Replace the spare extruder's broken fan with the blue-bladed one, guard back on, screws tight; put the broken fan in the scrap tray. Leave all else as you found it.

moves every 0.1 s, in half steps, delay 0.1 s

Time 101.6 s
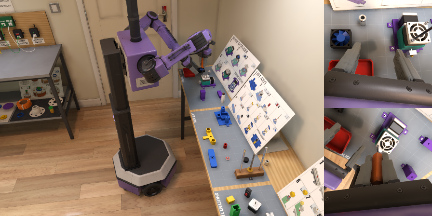C540 R562745646500600500568500427020e541663570 L555767665568573493489500401070e472690729

R498500501500666500500
R498500501500668500500
R500500500500668500500
R500500500500668500500
R502500499498666501500e486484512
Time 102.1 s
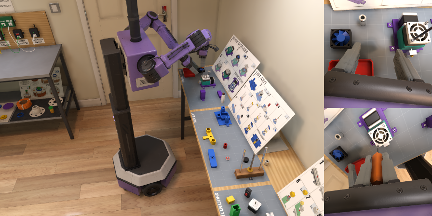C540 R562746647500600500465500406020e539660571 L555767665568573493489500401070e472690729

R500500500498666501500
R500500500500658500500
R500502500500618500500
R500500500500570500500
hold
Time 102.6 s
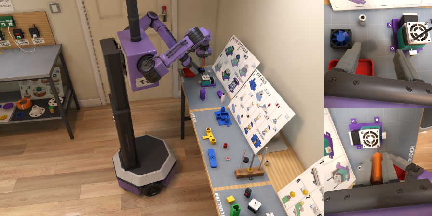C540 R562746647500600500401500485020e537658574 L555767665568573493489500401070e472689729

hold
hold
hold
R499506498
R499512498500498500500
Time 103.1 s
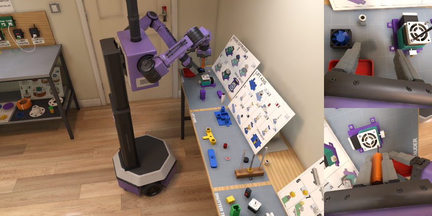C540 R562746647500600500400500498020e537658574 L555767665568573493489500401070e472689729

R499512498500488500500
R500508500500472500500
R500504500500430500500
R500502500500390500500
R500502500500358500500
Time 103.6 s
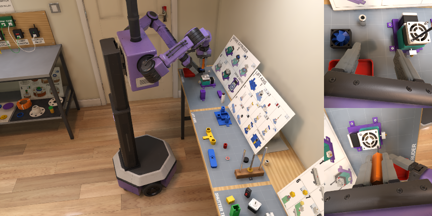C540 R562747647500600500402500478020e537659574 L555767665568573493489500401070e472689729

R500502500500342500500
R500502500500334500500e509512491
R502502499501332502500
R502502499501332502500
R502502499503332501500
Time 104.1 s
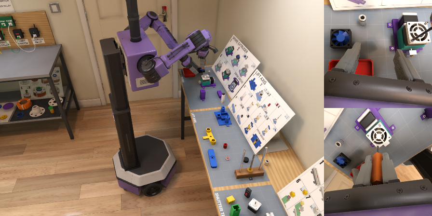C540 R562747647500600499470499405020e539661572 L555767665568573493489500401070e472690729

R502502499502332499500
R500502500502332499500e507508492
R500502500502332499500
R500502500500332500500
R501502502500332500500
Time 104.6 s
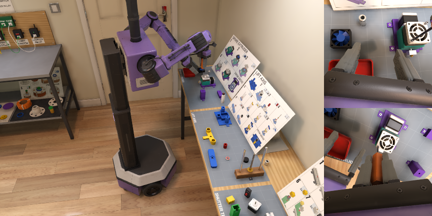C540 R562747646500600500572500431020e541664571 L555767665568573493489500401070e472690729

R503502501501332502500
R503502501501332502500e504508495
R500502500503332501500
R500502500503332501500
R500502500502334499500
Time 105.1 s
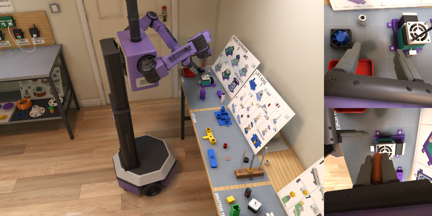C540 R562747646500600500594500535020e542665570 L555767665568573493489500401070e472690729

R501502502500334500500
R501502502500332500500
R501502502500332500500
R500502500501332502500e502502499
R500502500501332502500
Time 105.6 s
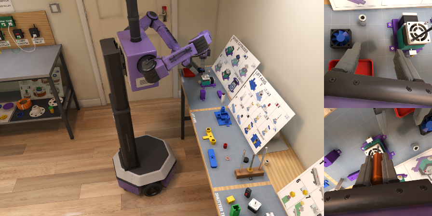C540 R562747647500600500511500599020e543667569 L555767665568573493489500401070e472690729

R500500500500342500500
R498492501500394500500
R500484500500460500500
R500482500500540500500
R500482500500602500500
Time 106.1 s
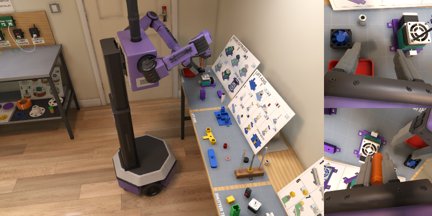C540 R562747647500600500440500580020e543667569 L555767665568573493489500401070e472690729

R497490499500640500500
R499498498500658500500
R500500500500664500500e496492505
R502500499500666500500
R500500500500666500500
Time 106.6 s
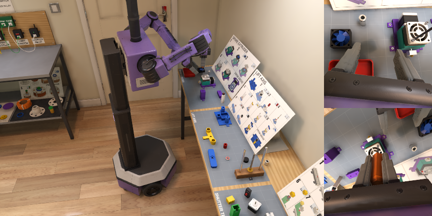C540 R562745647500600500528500596020e543666569 L555767665568573493489500401070e472689729

R500500500500666500500
R500502500500666500500
R500502500500666500500e493488504
R500502500500666500500
R499500498499666498500
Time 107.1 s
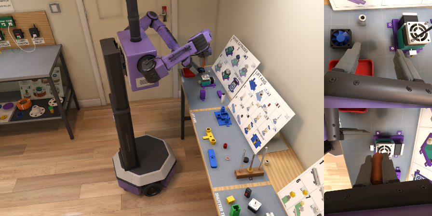C540 R562745647499600500598501518020e542664569 L555767665568573493489500401070e472690729

R499500498499666498500
R499500498500666500500
R500502500500666500500
R500500500500668500500
R498500501500668500500e491488509
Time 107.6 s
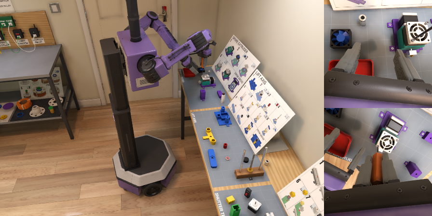C540 R562745646500600500560500420020e541662570 L555767665568573493489500401070e472690729

R498500501500668500500
R498500501500666500500
R500500500500666500500
R500500500500666500500e488486511
R501502497498668501500
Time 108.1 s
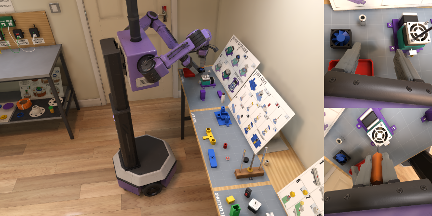C540 R562746647500600500455500411020e539660572 L555767665568573493489500401070e472689729

R500500500498668501500
R500500500500658500500
R500500500500618500500
hold
hold
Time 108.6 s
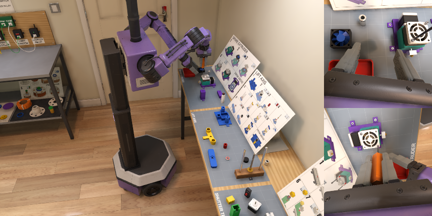C540 R562746647500600500400500490020e537658574 L555767665568573493489500401070e472690729

R500500500500510500500
hold
hold
hold
R500506500
R500512500
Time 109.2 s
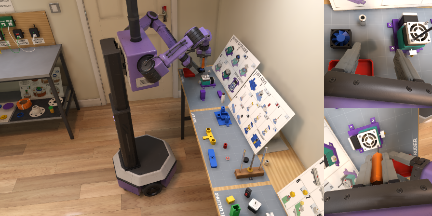C540 R562746647500600500400500498020e537658574 L555767665568573493489500401070e472690729

R500512500500490500500
R500508500500472500500
R500504500500430500500e503504498
R500502500500388500500
R500502500500356500500
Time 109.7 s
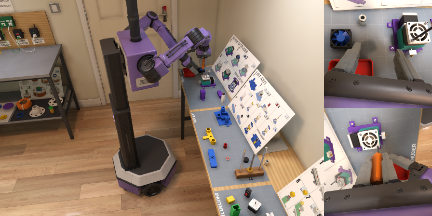C540 R562747647500600500402500479020e537659574 L555767665568573493489500401070e472689729

R500502500500340500500
R500502500503334501500
R502502499503332501500
R502502499503332501500e510512490
R500502500502332499500
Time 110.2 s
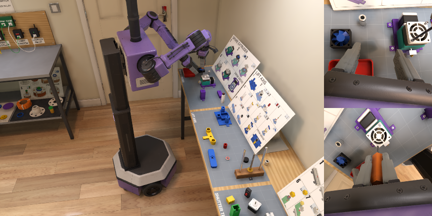C540 R562747647500600500470500405020e539661572 L555767665568573493489500401070e472689729

R500502500502332499500
R500502500500332500500
R502502499500332500500
R503502501501332502500
R502502499503332501500
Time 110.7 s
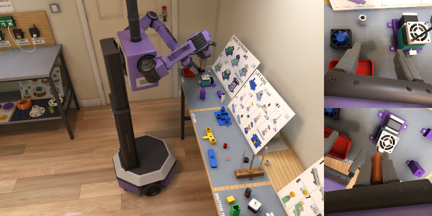C540 R562747647500600499572500431020e541663571 L555767665568573493489500401070e472690729

R501502502503332501500e504506495
R501502502502332499500
R501502502502332499500
R501502502500332500500
R501502502500332500500
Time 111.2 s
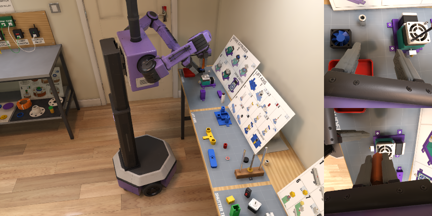C540 R562747646500600500594500534020e542665570 L555767665568573493489500401070e472690729

R501502502501332502500
R500502500501332502500
R500502500501332502500
R500502500503332501500
R500502500501332502500e502502499
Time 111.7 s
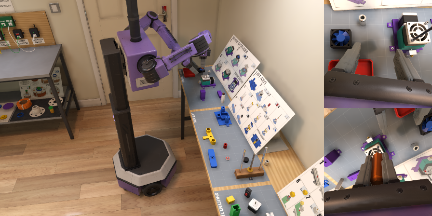C540 R562747647500600499511501599020e543666569 L555767665568573493489500401070e472690729

R500502500500340500500
R498502501500382500500
R498502501500430500500
hold
R500502500
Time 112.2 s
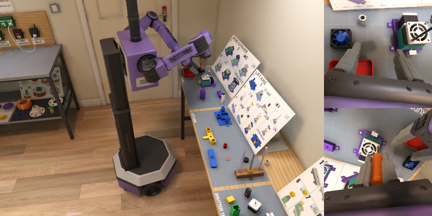C540 R562747647500600500434500575020e543667569 L555767665568573493489500401070e472689729

hold
hold
hold
hold
R500492500500512500500
R500484500500530500500
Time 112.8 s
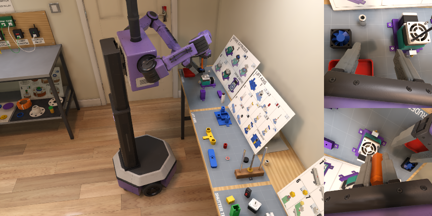C540 R562747647500600500431500573020e543667569 L555767665568573493489500401070e472689729

R500482500500572500500
R500484500500614500500
R497492499500644500500
R500498500500658500500
R500500500500662500500e495492503
